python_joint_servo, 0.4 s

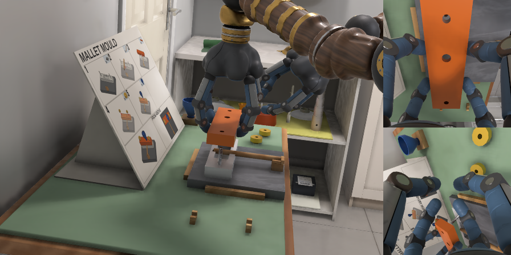R joints 92 47 -135 116 -6 -49 -65, 585 -242 126, 71 10 -70, -49 78 -39, 36, tips 0 -28 179, 27 0 179, 0 28 179, -28 0 179. L joints -4 18 -28 88 9 -104 94, 605 -18 123, 1 -1 -100, -50 -87 1, 77, tips 0 47 178, 49 -1 178, 2 -49 178, -47 0 178. Torso joints 578. Camera 249 994 470, 38 -87 -32, -90 -42 8
right.servo_j([1.611, 0.824, -2.361, 2.028, -0.108, -0.854, -1.140])
right.gripper.move(0.036)
right.move_thumb(0.000, -0.028, 0.179)
right.move_index(0.027, 0.000, 0.179)
right.move_middle(0.000, 0.028, 0.179)
right.move_ring(-0.028, 0.000, 0.179)
left.servo_j([-0.078, 0.322, -0.489, 1.543, 0.159, -1.813, 1.637])
left.gripper.move(0.077)
left.move_thumb(0.000, 0.047, 0.178)
left.move_index(0.049, -0.001, 0.178)
left.move_middle(0.002, -0.049, 0.178)
left.move_ring(-0.047, 0.000, 0.178)
torso.move(0.578)

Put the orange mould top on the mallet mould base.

right.gripper.move(0.037)
left.servo_j([-0.079, 0.315, -0.489, 1.536, 0.150, -1.794, 1.644])
left.gripper.move(0.062)
left.move_thumb(0.000, 0.027, 0.171)
left.move_index(0.020, 0.011, 0.166)
left.move_middle(-0.006, -0.020, 0.167)
left.move_ring(-0.021, -0.008, 0.168)
